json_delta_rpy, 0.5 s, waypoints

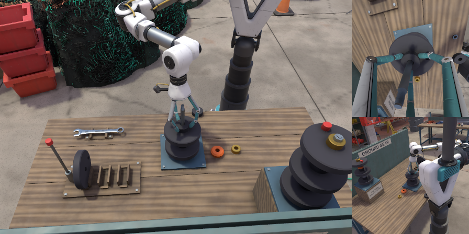R 564 -177 174, 12 10 -99, -94 34 -7, 49, tips 0 -30 199, 27 16 199, -27 17 199. Base. Camera 1242 7 971, -65 -20 -73, -28 96 -1

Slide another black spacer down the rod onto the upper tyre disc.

{"arm": {"position": {"x": -0.1, "y": 0.2, "z": -0.9}, "rotation": {"roll": 0.0, "pitch": -0.1, "yaw": 0.0}, "grip": 0.31, "thumb": {"thumb_x": 0.0, "thumb_y": -2.8, "thumb_z": 0.2}, "index": {"index_x": 2.0, "index_y": 1.6, "index_z": 0.5}, "middle": {"middle_x": -1.6, "middle_y": 0.9, "middle_z": 0.2}}, "base": {"forward": -0.1, "left": -0.1, "turn_left": 0.0}}
